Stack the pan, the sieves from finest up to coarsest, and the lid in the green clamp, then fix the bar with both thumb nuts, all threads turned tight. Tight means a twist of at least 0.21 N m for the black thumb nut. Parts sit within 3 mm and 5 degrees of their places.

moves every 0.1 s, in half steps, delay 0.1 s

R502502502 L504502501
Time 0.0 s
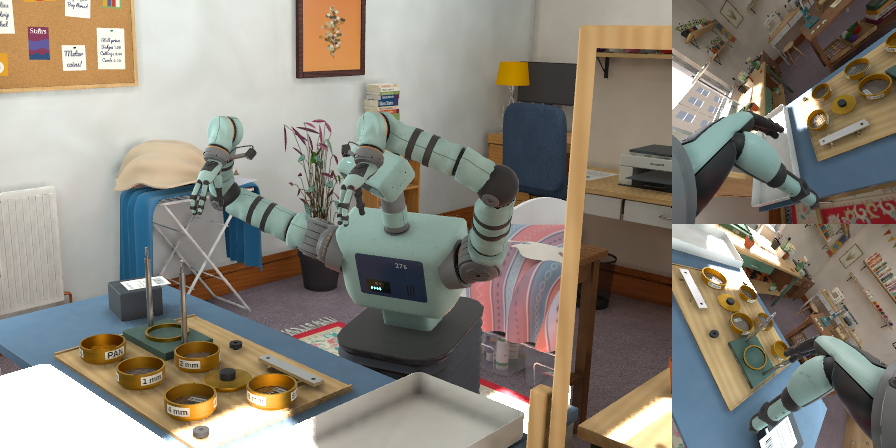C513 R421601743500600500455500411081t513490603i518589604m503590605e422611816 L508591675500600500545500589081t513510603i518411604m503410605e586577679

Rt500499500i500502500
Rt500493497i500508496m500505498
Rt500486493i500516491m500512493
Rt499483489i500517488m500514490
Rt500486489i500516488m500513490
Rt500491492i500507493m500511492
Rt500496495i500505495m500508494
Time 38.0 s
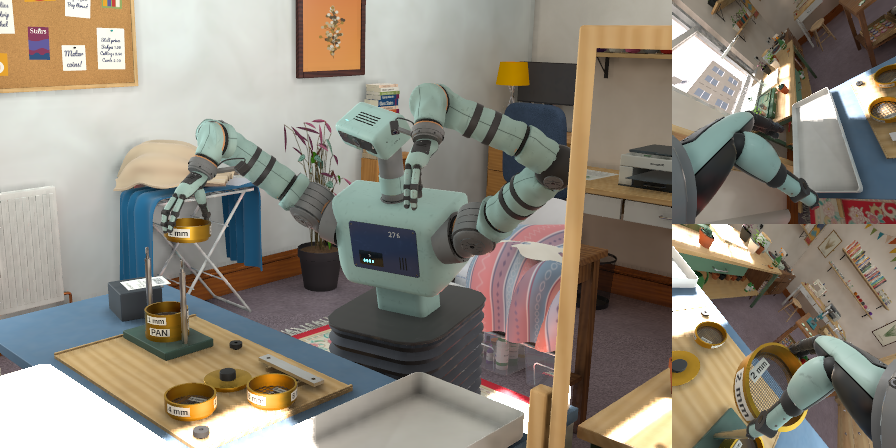C513 R418595674497600495439494421081t513485601i518594602m503592605e424564767 L537573636500600500529500596081t513510603i518411604m503410605e611563658

R438498586498500502500
R440512586
R449540576500502502500
R459566562500502502500
R475586539500500502500
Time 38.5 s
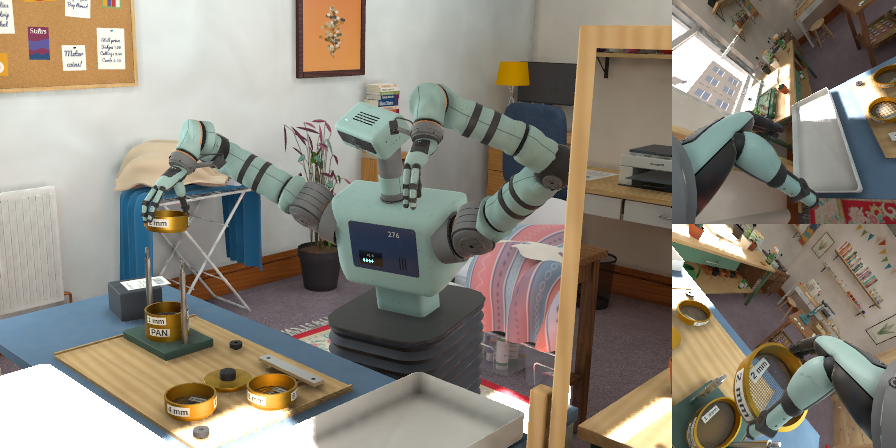C513 R403598696495600493439491422081t513485601i518594602m503592605e419575789 L536573636500600500529500596081t513510603i518411604m503410605e611563658

R489600518
R499606506
R502606502
R502600502
R502594502
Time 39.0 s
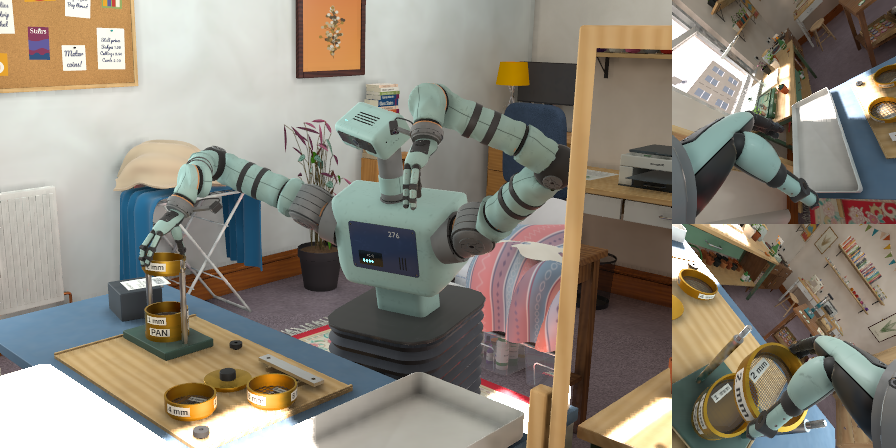C513 R400626700494600493439491421081t513485601i518594602m503592605e417585796 L536573636500600500529500596081t513510603i518411604m503410605e611563658

R502574502
R504550501
R504526501
Rt498511502i499488503m501491501
hold
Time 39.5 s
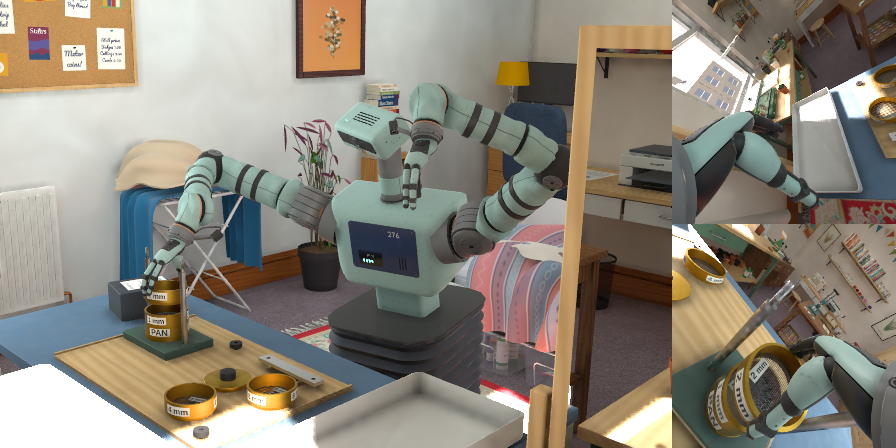C513 R401641700494600493439491421081t513485601i518594602m503592605e416587795 L536573636501600500529500596081t513510603i518411604m503410605e611563658

hold
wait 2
R502500500
hold
hold
R502514500503500504500i499488504m501489501
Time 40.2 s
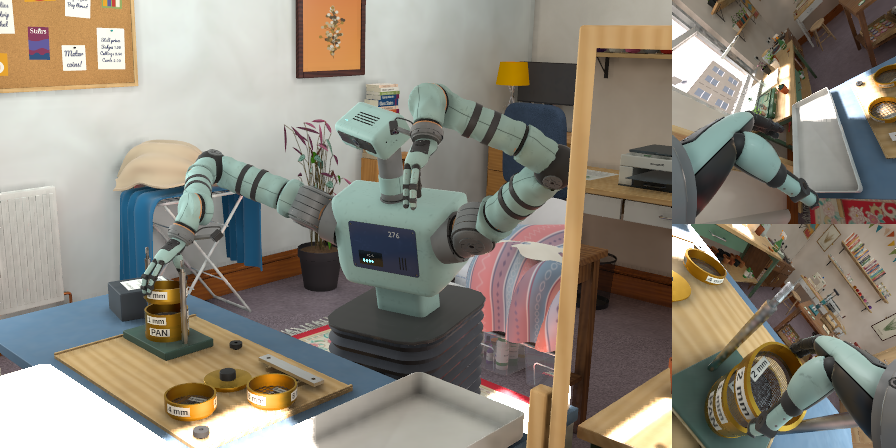C513 R401640700494600493439491421081t513486601i518594601m504593604e416587795 L536573636501600500529500596081t513510603i518411604m503410605e611563658

R502528500505502505500
R502526502503502504500
R502516502500500502500
R505510503
R505508505502500500500
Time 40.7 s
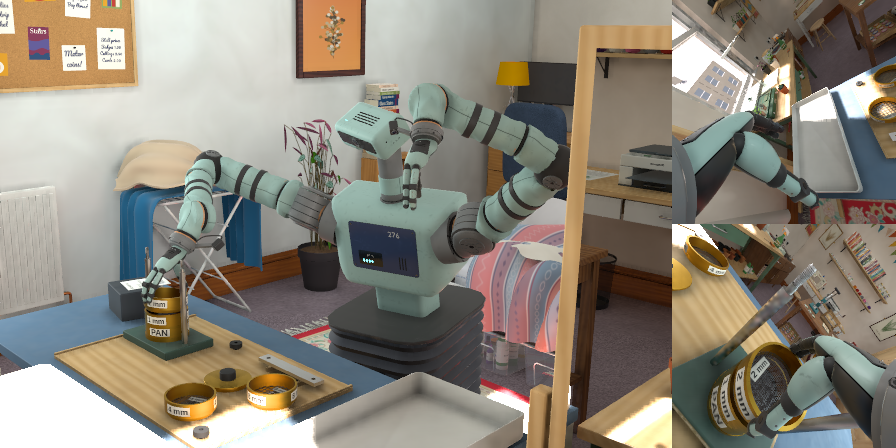C513 R401645700492600496439492422081t513486601i518594602m504592604e415587793 L536573636501600500529500596081t513510603i518411604m503410605e611563658

R502508502507500495500
R499508496512500490500
R499508496509500492500
R502508498
hold
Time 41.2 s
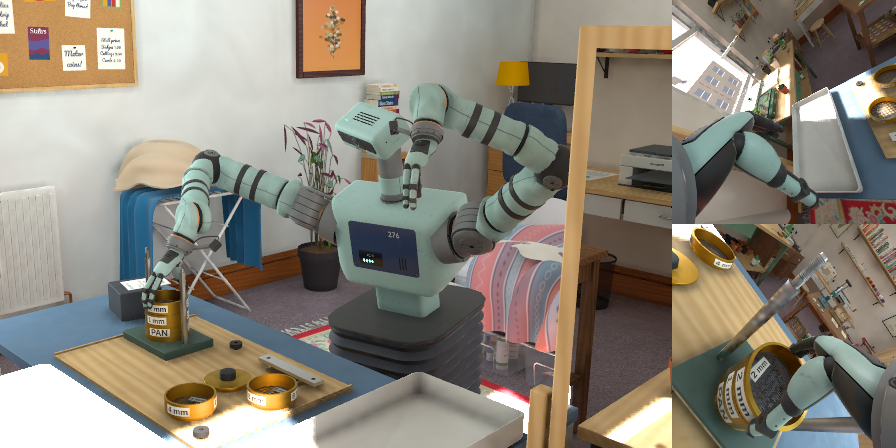C513 R401648700497600502438500421081t513486601i518594602m504592604e415587790 L536573636501600500529500596081t513510603i518411604m503410605e611563658

hold
Rt498509502m500489502
hold
Rt498506502i500491504m500492502
Rt500502500i500497501m500497500
Rt501500500i500500499m500501500
R500502502t500500499i500501499m500502499
Rt498499499m500502498
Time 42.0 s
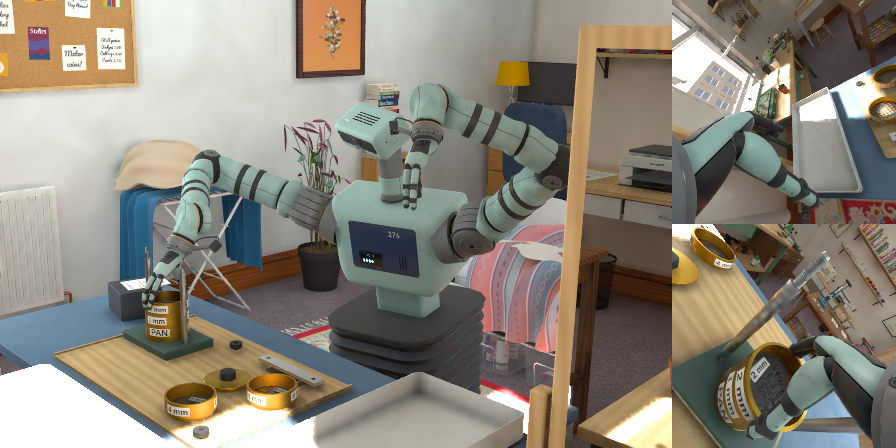C513 R401648700497600502438500421081t513484600i518595601m503593604e415587790 L536573636501600500529500596081t513510603i518411604m503410605e611563658

Rt499498499i500502499m500502498
R502496502t500495497i500505496m500507495
R502478502t501489493i500511492m500511492
R502456502t499488491i500513490m500514489
R502430500t500491493
